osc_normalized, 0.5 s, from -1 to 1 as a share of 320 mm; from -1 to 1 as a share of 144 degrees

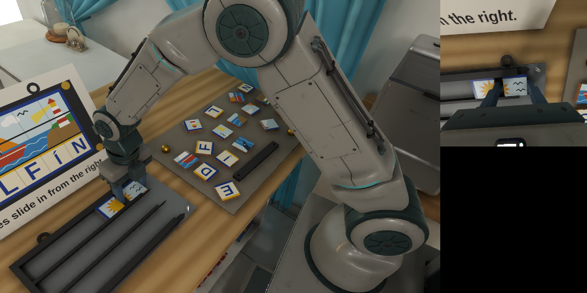R 552 77 20, 0 -1 -100, -13 -99 1, 57. Camera 189 395 626, 29 -66 -70, -87 -48 9

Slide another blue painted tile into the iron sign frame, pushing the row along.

[0.000, 0.000, 0.039, 0.000, 0.000, 0.000, -0.04]
